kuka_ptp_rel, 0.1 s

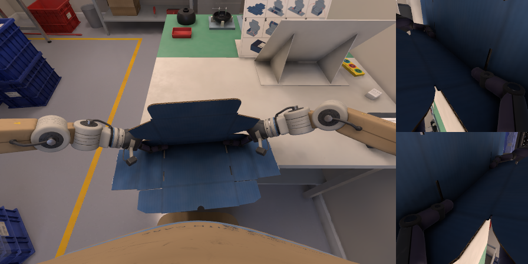R joints 54 44 -75 93 -39 13 47, 401 -92 832, 9 82 -56, 11 55 83, 35, tips 0 -22 145, 0 30 147. L joints 73 50 -113 106 -6 6 62, 384 108 833, 22 -81 -55, -18 52 -83, 39, tips 0 23 145, 0 -33 148. Torso joints 480. Base. Head 0 56. Camera 93 0 1337, 56 0 -83, 0 -100 0

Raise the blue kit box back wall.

R: PTP_REL {A1 1.13, A2 -0.19, A3 -1.83, A4 -0.66, A5 0.10, A6 1.21, A7 -7.42}
R: GRIP(31.2)
R: SET_thumb({thumb_x 0.0, thumb_y 4.2, thumb_z 0.3})
R: SET_index({index_x 0.0, index_y -1.1, index_z 0.7})
L: PTP_REL {A1 0.64, A2 -0.70, A3 -0.42, A4 -0.45, A5 -1.29, A6 0.54, A7 -6.41}
L: GRIP(4.0)
L: SET_thumb({thumb_x 0.0, thumb_y -9.0, thumb_z -3.2})
L: SET_index({index_x 0.0, index_y 13.0, index_z -5.6})
